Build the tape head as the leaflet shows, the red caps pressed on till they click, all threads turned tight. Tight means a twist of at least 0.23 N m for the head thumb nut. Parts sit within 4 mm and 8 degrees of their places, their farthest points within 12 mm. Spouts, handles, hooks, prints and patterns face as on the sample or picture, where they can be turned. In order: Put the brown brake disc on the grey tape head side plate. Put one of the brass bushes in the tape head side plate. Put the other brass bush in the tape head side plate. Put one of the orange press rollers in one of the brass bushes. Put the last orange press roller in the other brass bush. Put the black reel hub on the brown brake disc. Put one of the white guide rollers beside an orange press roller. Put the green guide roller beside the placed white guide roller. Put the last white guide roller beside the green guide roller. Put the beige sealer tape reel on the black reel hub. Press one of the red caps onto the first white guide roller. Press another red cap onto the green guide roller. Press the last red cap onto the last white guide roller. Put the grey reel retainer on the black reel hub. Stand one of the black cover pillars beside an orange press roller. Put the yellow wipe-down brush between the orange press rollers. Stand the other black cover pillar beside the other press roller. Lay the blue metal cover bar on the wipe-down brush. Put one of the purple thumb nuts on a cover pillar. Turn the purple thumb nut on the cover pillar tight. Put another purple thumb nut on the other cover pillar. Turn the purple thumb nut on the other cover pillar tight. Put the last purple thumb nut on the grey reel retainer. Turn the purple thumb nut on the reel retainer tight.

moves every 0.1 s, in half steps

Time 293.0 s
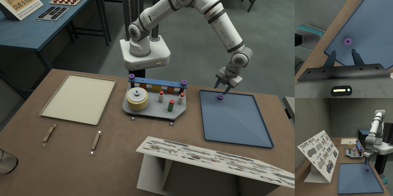C553 R606660383499600500567501426049e543555433

R533530498500424498500
R531536497500430498500
R521532499500450500500
R510524500500474500500
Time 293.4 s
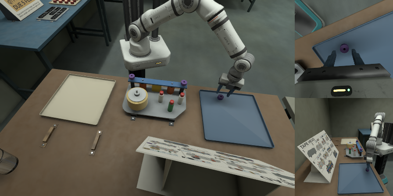C553 R612667383499600500592501461049e549561431

R504512501500490500500
R500504500
hold
hold
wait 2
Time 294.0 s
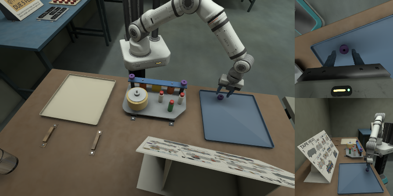C553 R612668383499600500593501463049e549562431

R502510500499500498500
R502520500
R500530502
R500534502
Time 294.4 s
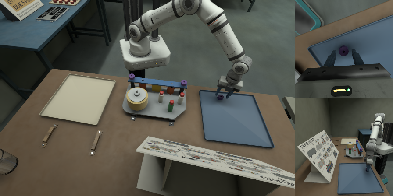C553 R612672383500600500593500463049e550563430

R500528500
R500518500
hold
hold
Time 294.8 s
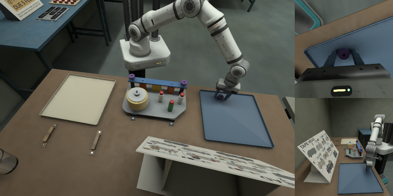C553 R612676383500600500593500463049e551565429

R500500500500500500460
R500500500500500500460
R500500500500500500460
R500500500500500500460
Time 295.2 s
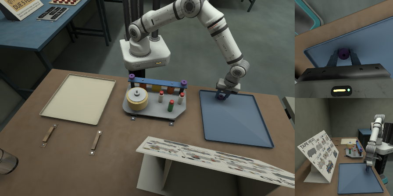C553 R612676383500600500593500463033e551565429

R500500500500500500467
hold
hold
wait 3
R500484500
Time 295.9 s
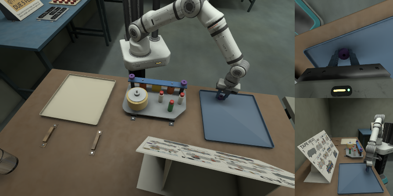C553 R612676383500600500593500463031e551565429

R500464500
R500438500
R496420501
R476412498
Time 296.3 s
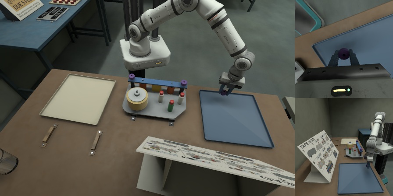C553 R611662383500600500593499463031e548560432

R450416494500498500500
R424434490500496500500
R407452486
R398468486501496502500
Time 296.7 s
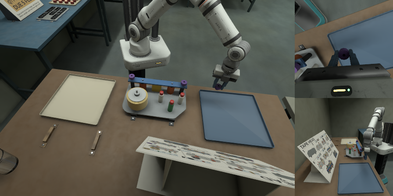C553 R595650381501600500594499465031e536548435

R394476487
R394480487500496500500
R393480485500496500500
R393480485500496502500
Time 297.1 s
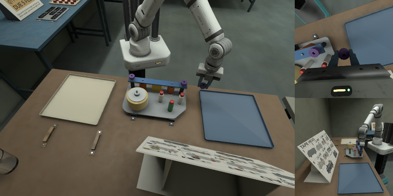C553 R572645378501600500595499468031e523539438

R395480485500496502500
R394480487500496500500
R392480487500496500500
R392482487500496502500
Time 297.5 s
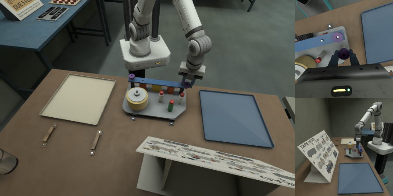C553 R549641375501600500596499471031e510533442

R394482487500496502500
R395482485500496502500
R393480485500496500500
R393480485500496500500
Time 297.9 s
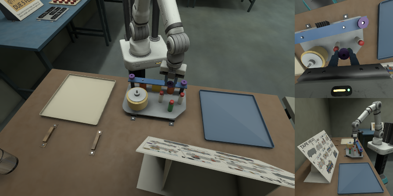C553 R526638372501600500596499474031e500530445

R394482487500496502500
R394482487500496502500
R394484487500496502500
R396490486500496502500
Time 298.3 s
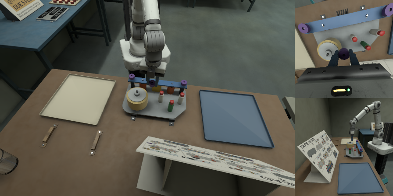C553 R504634370501600499597499477031e492528448

R402496487500496502500
R420508489
R440516492502498500500
R464522496
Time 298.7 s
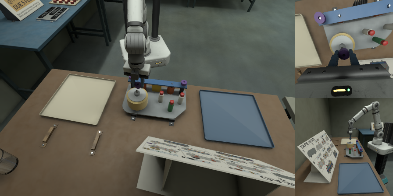C553 R488636368501600500598500478031e487528447

R484520496
R496512499
hold
hold
hold
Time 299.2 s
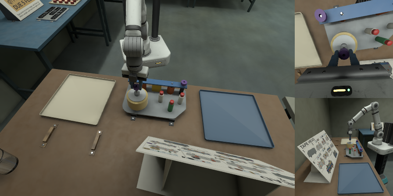C553 R487638368500600500598500479031e487529445

R501506502
R501510502
R500512500498500501500
R500512500
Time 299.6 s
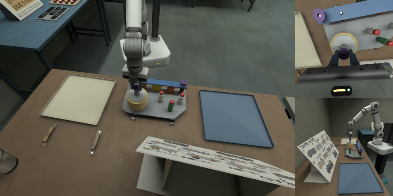C553 R487640368500600500598500478030e487529444

R500514500500500500500
R500514500
R500514500
R500512502
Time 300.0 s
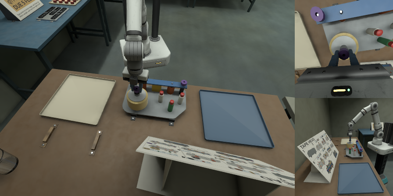C553 R487644368500600500598500478030e487530442

hold
R500504502
hold
hold
R500504502500546500500
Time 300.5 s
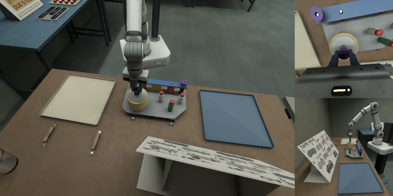C553 R487644368500600500598500479030e487530442

R500504502500592500500
R500504502500612500500
R500504502500614500500
R500504502500616500500
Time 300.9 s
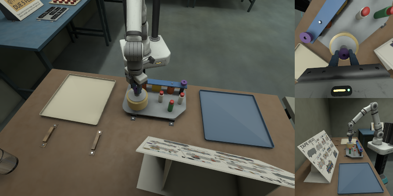C553 R487644368500600500558500419030e487530442

R500504502500616500500
R500504502500616500500
R500504502500616500500
R500504502500616500500
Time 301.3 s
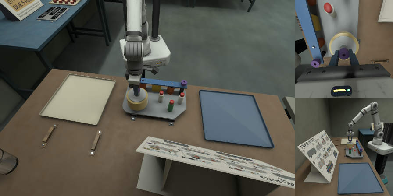C553 R487644368500600500479500402030e487530442

R500504502500614500500
R500504502500614500500
R500504502500616500500
R500504502500616500500
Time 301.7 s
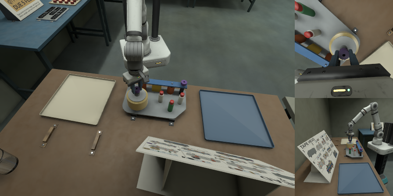C553 R487644368500600500413499450030e487530442

R500504502500616498500
R500504502500614498500
R500504502500614500500
R500504502500616500500
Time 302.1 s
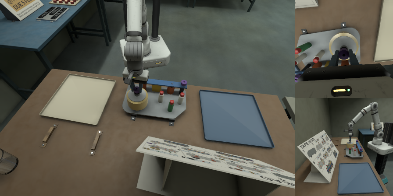C553 R487644368500600500402500520030e487530442

R500504502500616498500
R501502502500616498500
R501502502500616500500
R501502502500616500500
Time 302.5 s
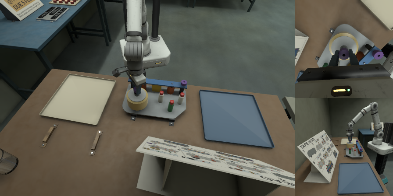C553 R487644368499600500459500591030e487530442

R501502502500614500500
R501502502500614500500
R501502502500616500500
R501502502500616500500
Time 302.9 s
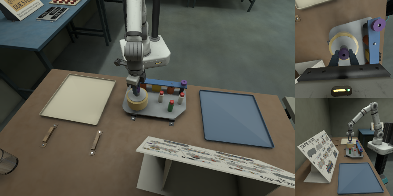C553 R487644368500600500540500592030e487530442

R501502502500616500500
R500502502500616500500
R500502502500608500500
R500502502500568500500
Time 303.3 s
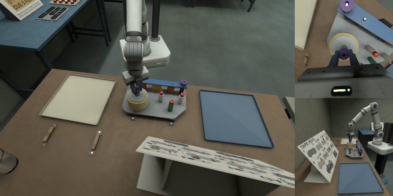C553 R487644368500600500594500534030e487530442

R500502502500526500500
hold
hold
R500502502500500500510
hold
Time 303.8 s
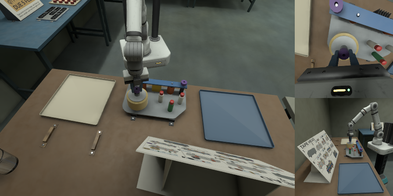C553 R487644368500600500597500523030e487530442

hold
hold
R500500500500492500500
R500500498500454500500
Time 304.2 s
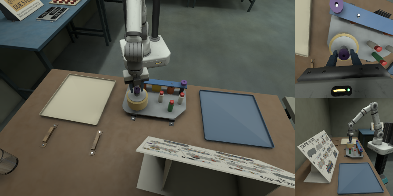C553 R487644368500600500597500523040e487530442

R500498498500412500500
R500498500498390500500
R500500502498386500500
R500500502500386500500
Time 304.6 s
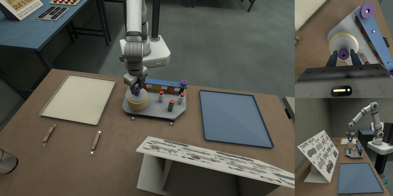C553 R487644368500600499556501583040e487530442

R500500500500386500500
R500500498500386500500
R500500500500386500500
R500500500500386500500
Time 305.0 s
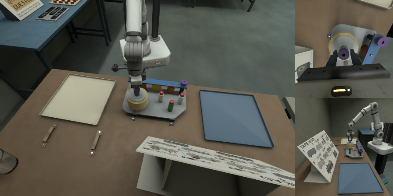C553 R487644368500600500476500597040e487530442

R500500500500386500500
R500500500500386500500
R500500500500386500500
R500500500500386500500
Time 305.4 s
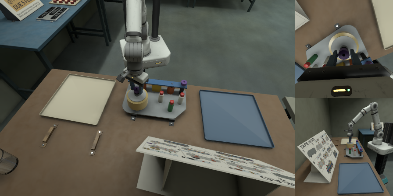C553 R487644368500600500412500548040e487530442

R500498500500386500500
R500498502500386500500
R500500502498386500500
R500500500498386500500
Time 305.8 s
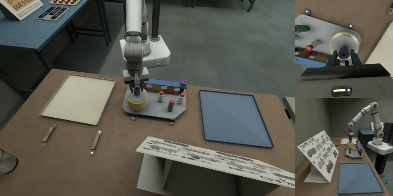C553 R487644368500600500406500467040e487530442

R500500500500386502500
R500500500500386502500
R500500500500386500500
R500500500500386500500
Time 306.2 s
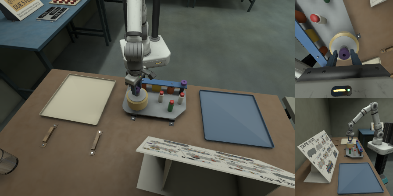C553 R487644368500600500452500412040e487530442

R500500500500386500500
R500500500500386500500
R500498500500388500500
R500500500500388500500
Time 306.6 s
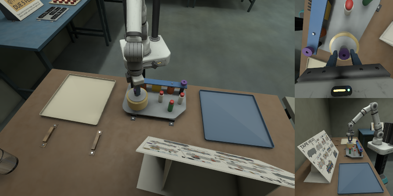C553 R487644368500600500542500409040e487530442

R500500500500386500500
R500500500498386500500
R500500500498394500500
R500500502500432500500
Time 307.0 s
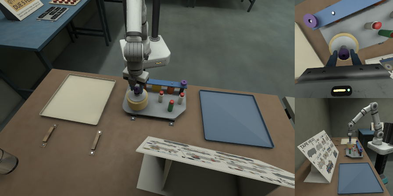C553 R487644368500600499595500468040e487530442

R500500500500474500500
R500498500500496500500
hold
hold
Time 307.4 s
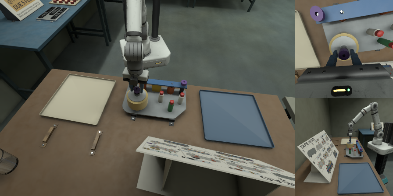C553 R487644368500600500598500480040e487530442

R500500500500500500487
hold
hold
hold
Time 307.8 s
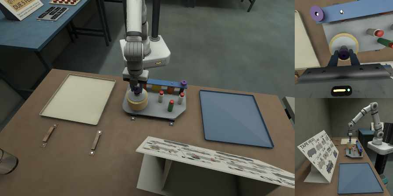C553 R487644368500600500598500480033e487530442

R500500500500508500500
R500500500500546500500
R500500500500588500493
R500500500500610500504
